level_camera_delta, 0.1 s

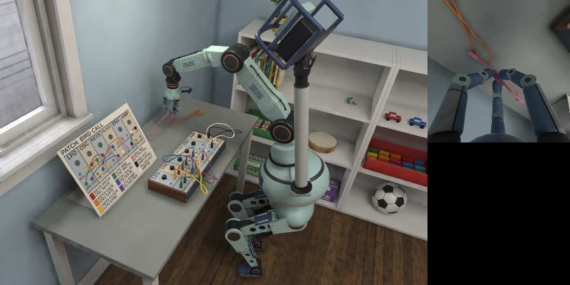R -150 939 1582, 1 100 7, -23 6 -97, 13, tips 0 -20 148, 11 2 146, -11 3 146. Base. Camera 1787, 4 58 81, 100 -7 0

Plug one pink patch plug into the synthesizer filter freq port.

R515462458483482502487t500502499i484496491m516495491 B500500500
